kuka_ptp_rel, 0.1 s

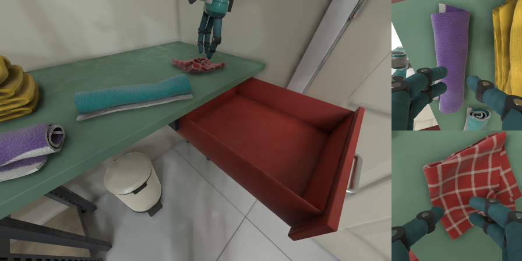R joints 98 39 -105 42 125 -69 17, 642 -213 919, 6 15 -99, 100 -1 6, 32, tips 0 -25 145, 12 24 147, -12 24 146. L joints 119 89 -112 127 99 -68 -116, 374 297 998, 10 2 -100, 98 15 10, 25, tips 0 22 145, 12 -20 146, -12 -20 147. Torso joints 482. Base. Head -18 45. Camera 186 -25 1040, 67 -22 -71, -31 -95 0

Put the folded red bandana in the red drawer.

R: PTP_REL {A1 0.26, A2 0.41, A3 -0.12, A4 1.58, A5 -1.29, A6 -0.34, A7 -2.37}
R: GRIP(31.6)
L: GRIP(24.3)
